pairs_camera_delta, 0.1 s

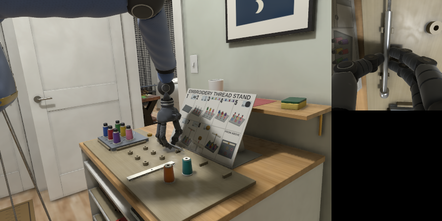R 21 153 1079, 7 98 21, -84 17 -52, 5, tips 0 -15 176, 15 12 178, -15 13 177. Camera 422, -8 -97 -21

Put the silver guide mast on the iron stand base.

position x=-1 y=-13 z=-3 grip=-5 thumb thumb_x=+0 thumb_y=+22 thumb_z=-10 index index_x=+0 index_y=-19 index_z=-8 middle middle_x=+0 middle_y=-17 middle_z=-8
